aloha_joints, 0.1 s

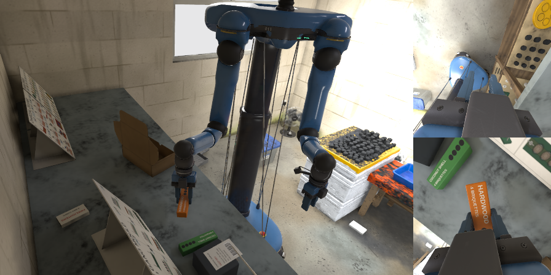R joints 30 2 105 9 -97 -20, 448 -388 929, 22 4 -97, -12 -99 -7, 40. L joints -12 8 101 0 -109 44, 467 132 936, 0 0 -100, 53 -85 -1, 36. Torso joints 786. Base. Camera 1266 -394 1739, -85 8 -52, 4 100 8
[-0.215, 0.132, 1.757, -0.004, -1.895, 0.771, 0.38, 0.521, 0.044, 1.826, 0.150, -1.696, -0.356, 0.42, 0.786, 0.000, 0.000, 0.000]

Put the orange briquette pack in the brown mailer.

[-0.215, 0.132, 1.758, -0.004, -1.895, 0.771, 0.38, 0.523, 0.007, 1.881, 0.105, -1.738, -0.074, 0.31, 0.786, 0.000, 0.000, 0.000]
